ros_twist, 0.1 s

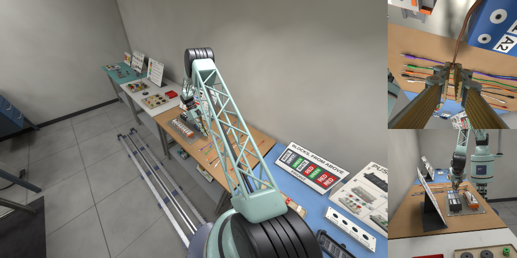R 742 -176 62, -62 -27 -73, 45 -89 -5, 8. Base. Head -20 44. Camera 57 182 861, 67 -25 -70, -34 -94 0

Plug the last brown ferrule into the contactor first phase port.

twist: {linear: {x: 0.156, y: 0.053, z: 0.116}, angular: {x: 1.23, y: -0.85, z: -0.43}}
gripper: {position: 0.000}
cmd_vel: {linear: {x: 0.000, y: 0.000}, angular: {z: 0.00}}
head: {pan: 0.00, tilt: 0.00}
